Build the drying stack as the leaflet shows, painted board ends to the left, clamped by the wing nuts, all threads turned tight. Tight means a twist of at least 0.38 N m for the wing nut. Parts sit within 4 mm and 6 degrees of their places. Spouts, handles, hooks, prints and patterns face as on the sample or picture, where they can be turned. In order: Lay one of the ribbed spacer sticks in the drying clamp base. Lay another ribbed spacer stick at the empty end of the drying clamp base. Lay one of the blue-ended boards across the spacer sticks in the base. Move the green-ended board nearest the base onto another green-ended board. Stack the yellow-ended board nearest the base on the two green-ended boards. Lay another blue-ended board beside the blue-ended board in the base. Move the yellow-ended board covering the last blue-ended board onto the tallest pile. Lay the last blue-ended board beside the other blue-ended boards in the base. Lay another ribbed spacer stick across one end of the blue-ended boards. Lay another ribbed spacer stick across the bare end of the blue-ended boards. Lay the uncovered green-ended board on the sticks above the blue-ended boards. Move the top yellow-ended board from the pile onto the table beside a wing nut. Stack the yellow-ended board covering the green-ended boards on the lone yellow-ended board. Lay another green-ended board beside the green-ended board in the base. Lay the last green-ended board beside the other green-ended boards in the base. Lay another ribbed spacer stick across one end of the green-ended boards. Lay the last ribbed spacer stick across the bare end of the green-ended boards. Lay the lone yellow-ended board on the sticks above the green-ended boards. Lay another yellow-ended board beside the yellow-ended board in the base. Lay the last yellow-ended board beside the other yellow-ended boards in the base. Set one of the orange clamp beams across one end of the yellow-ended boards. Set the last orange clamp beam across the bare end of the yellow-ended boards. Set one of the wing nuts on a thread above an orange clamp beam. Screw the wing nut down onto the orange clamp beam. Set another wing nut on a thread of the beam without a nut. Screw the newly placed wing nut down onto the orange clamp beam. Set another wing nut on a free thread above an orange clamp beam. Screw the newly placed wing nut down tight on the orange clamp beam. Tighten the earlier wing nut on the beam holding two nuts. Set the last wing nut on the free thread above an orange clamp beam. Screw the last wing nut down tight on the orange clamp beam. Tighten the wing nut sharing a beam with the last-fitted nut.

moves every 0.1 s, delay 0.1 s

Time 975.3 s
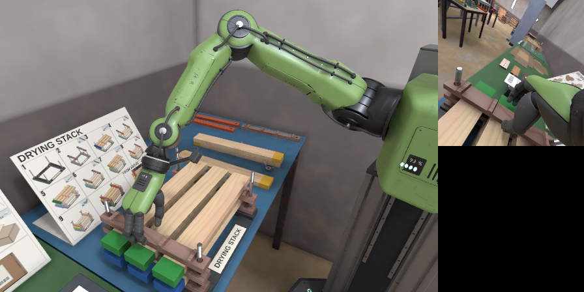C529 R463616356502600495453497412040t515519624i523574626m506575625r490540566e510521419

R485490507493506505500
R482494511492510508500
R481496513490512509500
R481495514490513510500
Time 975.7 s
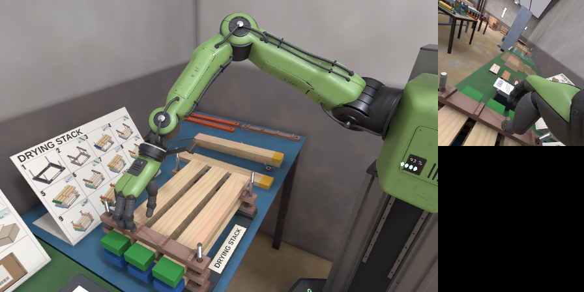C529 R457610359494599484447484417040t515519624i523574626m506575625r490540566e512524429

R482495514491513510500
R484494514492514509500
R485494515492514508500
R486493516492514508500
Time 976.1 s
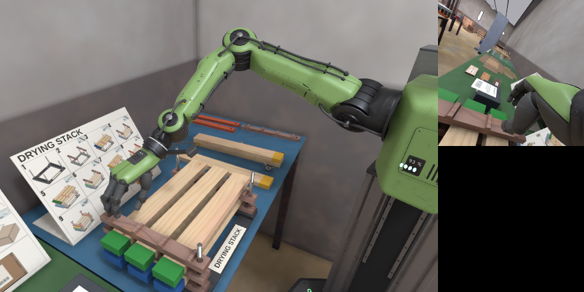C529 R448608365476594474435465432040t515519624i523574626m506575625r490540566e515533441

R487494516492515508500
R488493516492516507500
R489494515492515506500
R490494515492515505500
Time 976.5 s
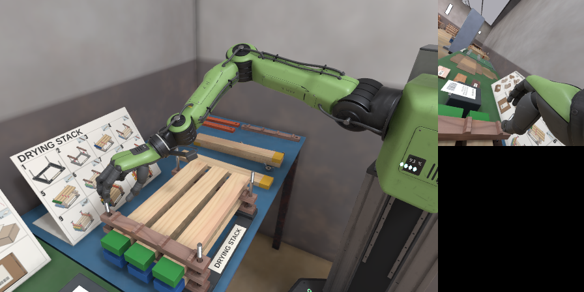C529 R442605371461587471428451450040t515519624i523574626m506575625r490540566e519545451

R492495515492516505500
R493496515492517504500
R495497514492517503500
R496497513492517501500
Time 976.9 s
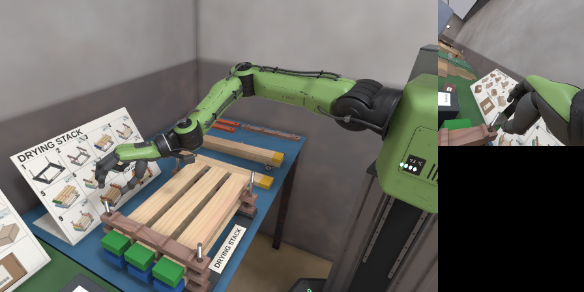C529 R438603377448580471423441474040t515519624i523574626m506575625r490540566e522559457

R497498512492516500500
R498499511492516500500
R499501509492517499500
R500502508492517497500
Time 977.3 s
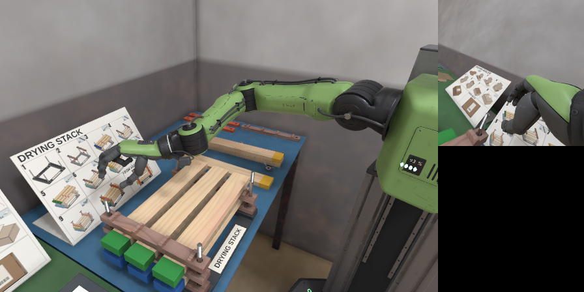C529 R436601384440576476421439504040t515519624i523574626m506575625r490540566e525573457

R501503506493516496500
R503503505493516495500
R504504504494516493500
R504505503495513493500
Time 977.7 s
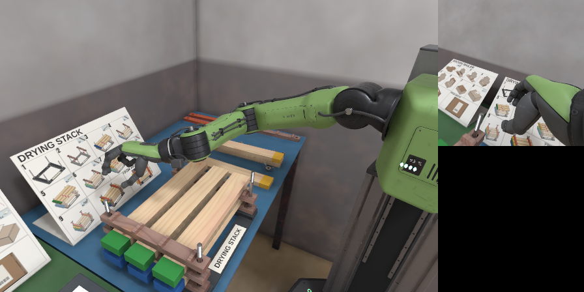C529 R436603387439577483422445531040t515519624i523574626m506575625r490540566e526590450

R504505502496510494500
R503502501498506497500
hold
hold
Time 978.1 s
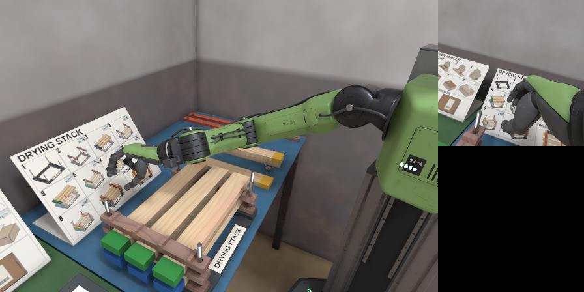C529 R438605388444581487423454545040t515519624i523574626m506575625r490540566e525598442

hold
R500500500500500500500
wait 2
B500500498
R500500500 B499500492
B498500482
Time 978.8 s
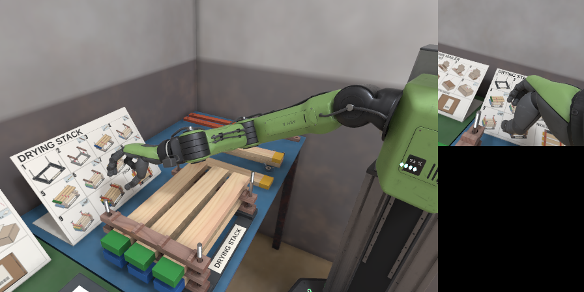C529 R438605388444581487424455546040t515519624i523574626m506575625r490540566e526598443

B497500472
R501500502 B497500463
B496500455
B495500447
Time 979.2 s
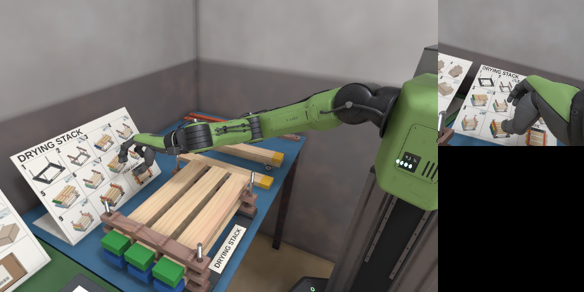C529 R441605407442581492428454553040t515519624i523574626m506575625r490540566e531598451

R500499500500500500500 B494500440
R501499501 B494500434
B493500429
B493501425
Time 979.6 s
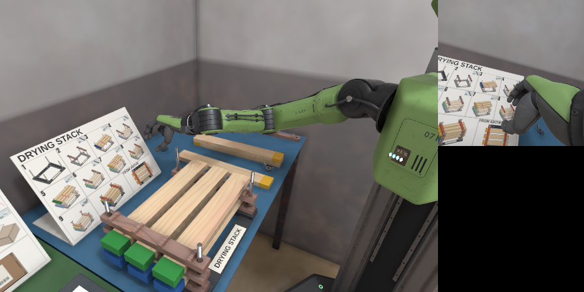C529 R450605443442581503439454565040t515519624i523574626m506575625r490540566e547598469

B493501421
B492501418
B492501418
R501499501 B492501418
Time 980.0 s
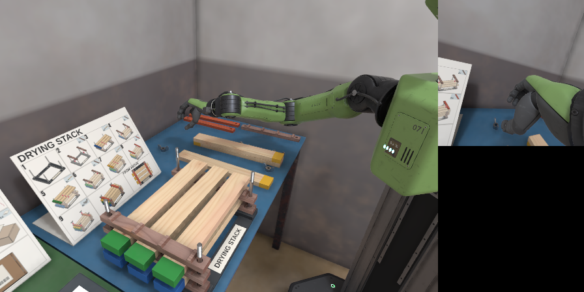C529 R473605485444581517456454577040t515519624i523574626m506575625r490540566e572598487

B493501419
R500500500 B493501421
B493501425
B493501430
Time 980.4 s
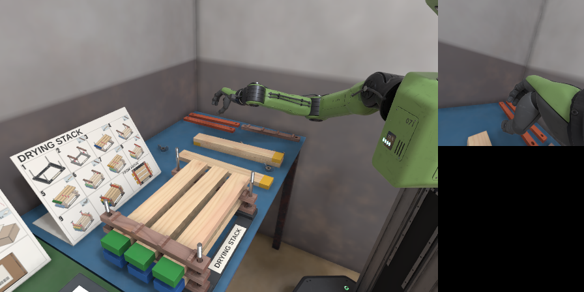C529 R505605522450581530476454586040t515519624i523574626m506575625r490540566e602597500

B494501435
R500499499 B494500441
B495500448
B496500456
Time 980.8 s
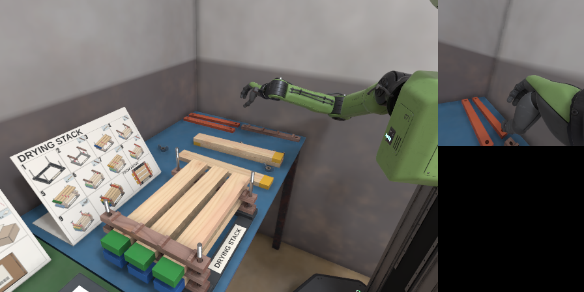C529 R536605544457581539493454589040t515519624i523574626m506575625r490540566e628597504

R499499499 B497500463
B497500472
B498500482
B499500491
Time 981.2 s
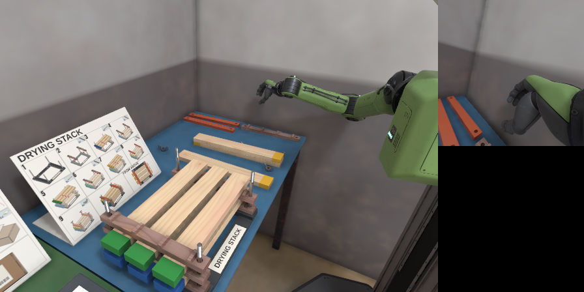C529 R553605553461581543502454589040t515519624i523574626m506575625r490540566e643598504

R499500499
hold
hold
hold
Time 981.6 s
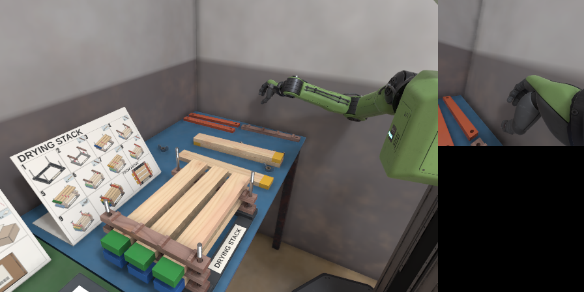C529 R555605554461582543503455589040t515519624i523574626m506575625r490540566e645598504

R501502499497504500500t500498501i500502500m500502500
R502505497494507499500
R504508496491510498500t500499500m500501500
R506510496489512497500
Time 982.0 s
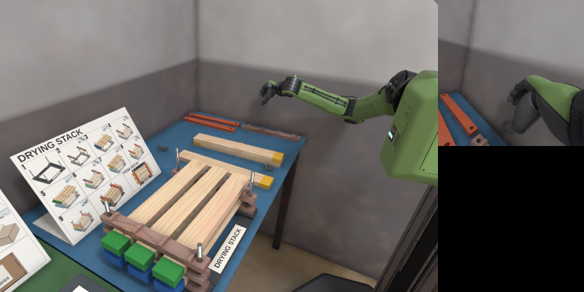C529 R556607553465584540509460591044t515517625i523576626m506576625r490540566e642600503

R507513496488512495500
R508514497488512494500
R510516498488511493500
R511518499489511493500
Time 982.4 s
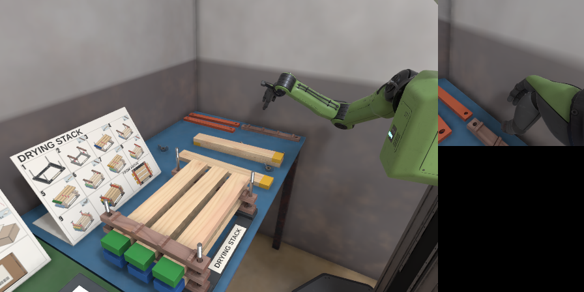C529 R559612551475592531522474594044t515518624i523576626m506576625r490540566e632605500

R512522500489510492500
R513525501488510491500
R513530500488510492500
R511534499489509492500
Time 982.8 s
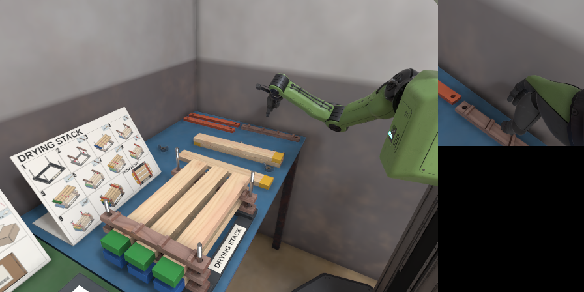C529 R565623550492599515536489593044t515518624i523576626m506576625r490540566e626607498

R508533498490507494500
R505527497492505496500
R502516497496503498500
hold
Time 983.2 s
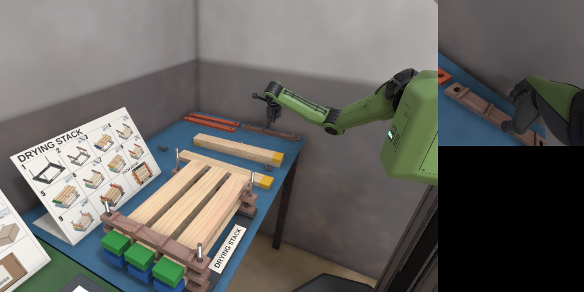C529 R568636549500600502544498590044t515518624i523576626m506576625r490540566e622609495

R501500500500500500500
hold
R500500500
hold
R500505500
R500515500499500500500
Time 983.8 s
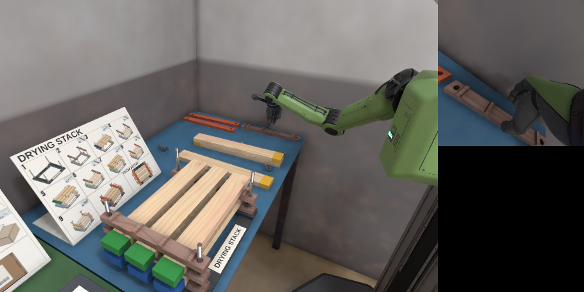C529 R568637549500600501544498590044t515518624i523576626m506576625r490540566e622610495

R500520501
R500519500
R500516500
R500515500500500500500
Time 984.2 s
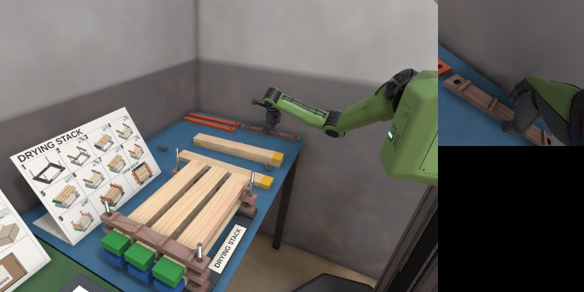C529 R568644549500600500544500590044t515518624i523576626m506576625r490540566e622611493

R500511500500500500500
hold
R500501500500500500500
hold
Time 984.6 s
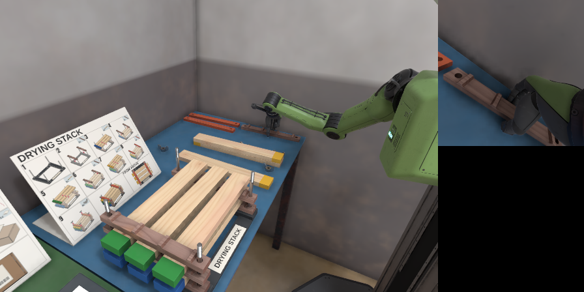C529 R568649549500600500544500590044t515518624i523576626m506576625r490540566e623613492

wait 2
Rt500505500i500494500m500495500
hold
Rt500505500i500494500m500495500
Rt500504500i500494500m500495500
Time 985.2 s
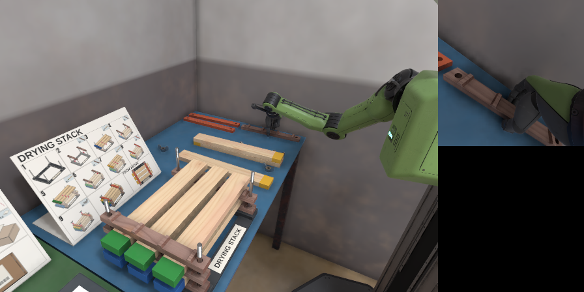C529 R568649549500600500544500590036t515521624i523572626m506572625r490540566e623613492

Rt500504500i500494500m500495500
Rt500504500i500499500m500495500
Rt500499500m500497500
Rt501508498i500494498m500497498
Rt501516496i499490498m500493497r500500497
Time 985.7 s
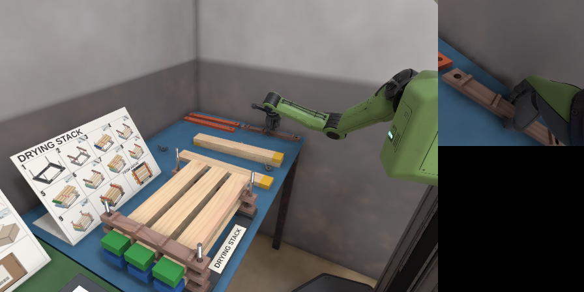C529 R568649549500600500544500590030t515523625i524568626m506567626r490540566e623613492

Rt502523494i499488497m499490496
Rr500500497
Rt502522494i498488497r500500497
hold
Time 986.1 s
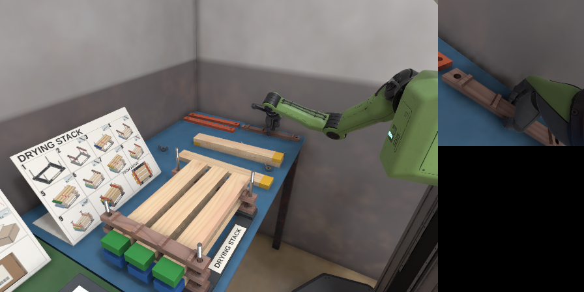C529 R568649549500600500544500590026t515525624i524566626m506566625r490540562e623613492

Rr500500497
hold
Rr500501497
hold
hold
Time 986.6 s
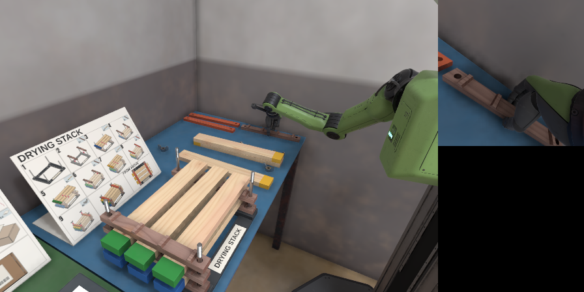C529 R568649549500600500544500590026t515525624i523566626m506566625r490541559e623613492

Rr500501498
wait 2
R500490500
R500479500501500499500
R499468502503498500500
